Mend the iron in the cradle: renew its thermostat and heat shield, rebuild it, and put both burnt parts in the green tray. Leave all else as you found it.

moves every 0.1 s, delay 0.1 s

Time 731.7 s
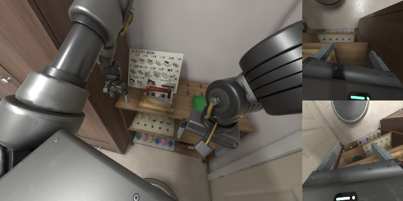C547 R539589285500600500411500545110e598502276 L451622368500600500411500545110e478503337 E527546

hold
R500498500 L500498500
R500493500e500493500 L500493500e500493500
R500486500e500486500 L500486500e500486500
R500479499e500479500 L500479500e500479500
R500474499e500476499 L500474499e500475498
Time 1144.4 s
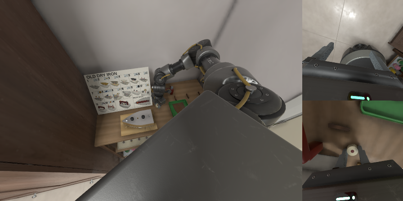C555 R514679363500600500559500419032e562571369 L431763139500600500468500595110e442644182 E460555

R489460489500508500500e497477505
R478456479500511500500
R468457470500513499500
R461465462499515499500
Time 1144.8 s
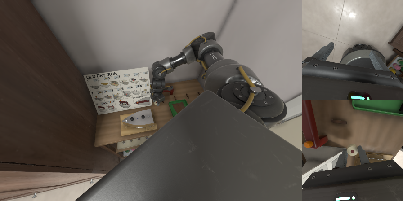C555 R508664358499600501548501412032e557563371 L431763139500600500468500595110e442644182 E460555

R456473458499516499500
R455483456499515500500e436491499
R455490456500513500500e431490495
R461498461500510500500e438495491
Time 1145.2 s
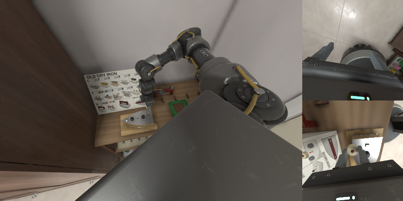C555 R491654342500600500529500404032e534559371 L431763139500600500468500595110e442644182 E460555

R467505467499508500500
R477512477499505500500
R486517486
R494518494
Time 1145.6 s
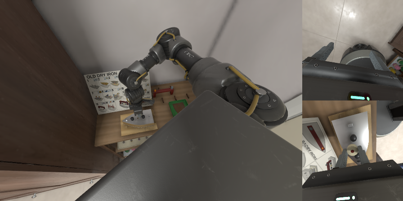C555 R480656330500600500520500402032e519563367 L432763139500600500468500595110e442644183 E460555

R498514498
R500507500
hold
R500500500
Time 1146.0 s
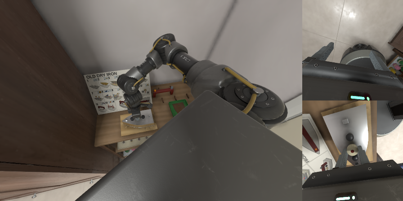C555 R478661329500600500520500402032e518566367 L431763139500600500468500595110e442644182 E460555

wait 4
R500500500
R500501500
R499503499
R500505499
R500506500
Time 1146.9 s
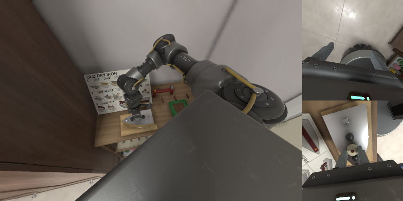C555 R478662329500600500520500402032e518567366 L431763139500600500468500595110e442644182 E460555

R500506500
R500505500
R500505500
R500506500
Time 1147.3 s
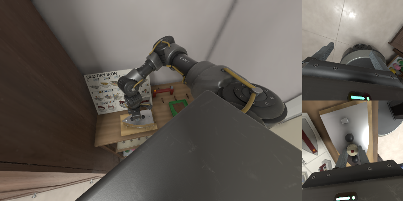C555 R478664329500600500520500402032e518568366 L431763139500600500468500595110e442644182 E460555

R501506500
R501500500
hold
hold
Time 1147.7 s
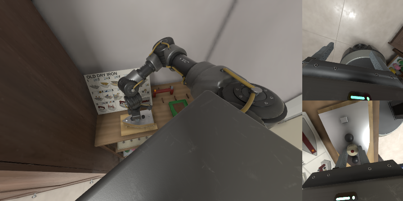C555 R478665329500600500520500402032e518569366 L432763139500600500468500595110e442644182 E460555

hold
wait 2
R502501500
R502503500
R502506500
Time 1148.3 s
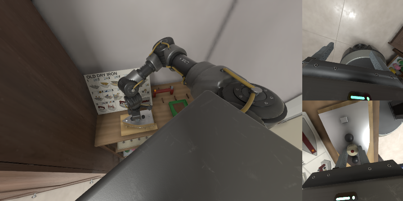C555 R478665329500600500520500402032e518569366 L432763139500600500468500595110e442644182 E460555

R502507500
R502508500
hold
R502505500
R502503500
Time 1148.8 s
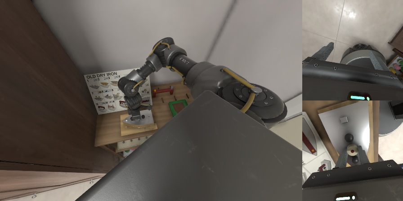C555 R478665329500600500520500402032e518569366 L431763139500600500468500595110e442644183 E460555

R502500500
R502498500
hold
hold
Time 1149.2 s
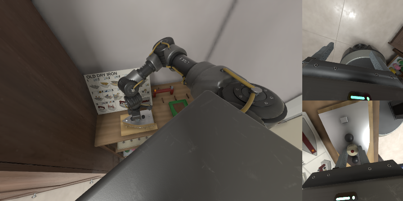C555 R478665329500600500520500402032e518569366 L432763139500600500468500595110e442644182 E460555

R501500500500500500500
hold
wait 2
R500500500
hold
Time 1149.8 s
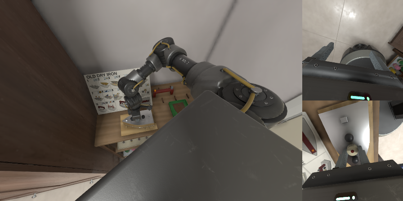C555 R478665329500600500520500402032e518569366 L431763139500600500468500595110e442644182 E460555

hold
hold
R500500500500500500516
hold
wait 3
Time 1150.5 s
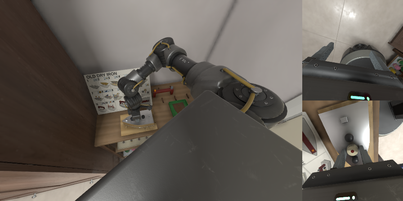C555 R478665329500600500520500402048e518569366 L431763139500600500468500595110e442644182 E460555

hold
R501490500
R504479502500500500507
R510468509
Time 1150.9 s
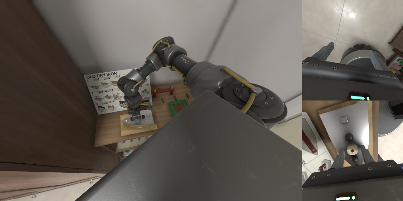C555 R478661329499600500520500402049e518567366 L432763139500600500468500595110e442644182 E460555

R517464518e520460511
R528465531e537457513
R537470541e554464513
R543478546e566477510
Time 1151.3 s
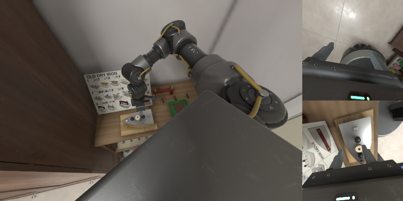C555 R488648340499600501520501402055e533552372 L432763139500600500468500595110e442644182 E460555

R545484549e566484504
R546488550
R545491550500501499500
R546495550
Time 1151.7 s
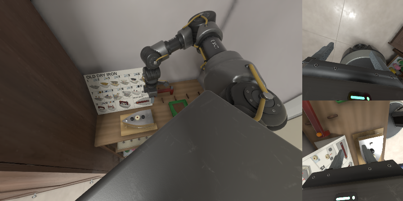C555 R505643359499600500520500402055e559547372 L431763139500600500468500595110e442644182 E460555

R546498550
R546501550e543500489
R545504549 Le500501501
R541508545
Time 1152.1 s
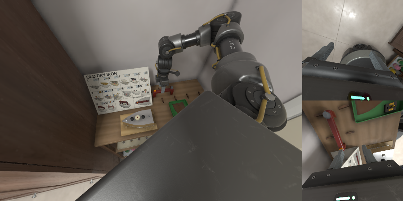C555 R523642379500600500520500402055e576547368 L431762139500600500468500595110e442644183 E460555

R536511540
R528514531
R521516523
R512516514
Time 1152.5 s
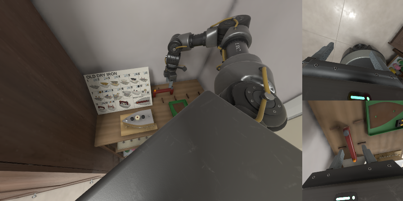C555 R535648392500600500520500402055e582550366 L431763139500600500468500595110e442644182 E460555

R505514506
R501508501
R500503500
hold
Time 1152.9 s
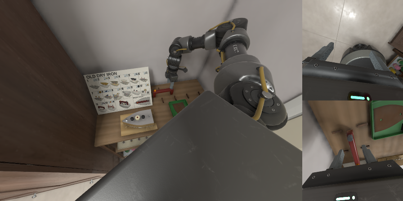C555 R537652393500600500520500402055e582551366 L431763139500600500468500595110e442644182 E460555

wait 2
R492503499
R483508497
R477515496
R477521496
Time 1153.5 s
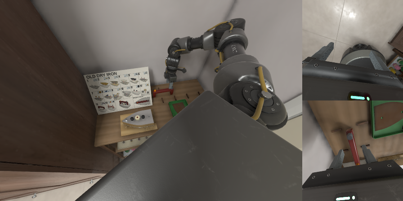C555 R533654393500600500520500402055e577553368 L431763139500600500468500595110e442644182 E460555

R481527497499499500500
R487530498
R494530499
R498527499
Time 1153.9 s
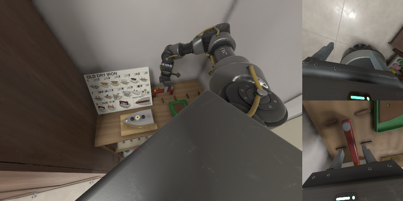C555 R526665392500600499520499402055e569560370 L432763139500600500468500595110e442644182 E460555

R499521500
R500514500
R500507500
hold
